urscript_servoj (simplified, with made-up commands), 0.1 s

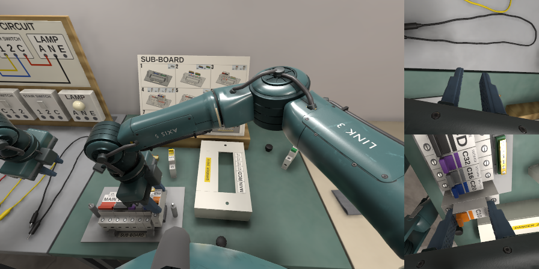R joints 90 -8 -104 85 -86 92 10, 352 71 108, -3 -27 -96, 99 -13 0, 46. L joints 93 71 -105 111 -113 68 -57, 476 363 123, 34 11 -94, 92 -24 30, 27. Torso joints 457. Base. Head -7 43. Camera 112 -10 540, 73 -9 -68, -13 -99 0
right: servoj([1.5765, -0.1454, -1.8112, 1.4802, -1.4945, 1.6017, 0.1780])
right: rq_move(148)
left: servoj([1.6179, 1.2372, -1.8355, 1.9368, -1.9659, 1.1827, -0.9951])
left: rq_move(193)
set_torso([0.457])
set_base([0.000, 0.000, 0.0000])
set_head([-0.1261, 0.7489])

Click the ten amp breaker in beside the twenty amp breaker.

right: servoj([1.5608, -0.1631, -1.8218, 1.4496, -1.5046, 1.5933, 0.1672])
right: rq_move(171)
set_base([0.000, 0.000, -0.0001])
set_head([-0.1278, 0.7486])
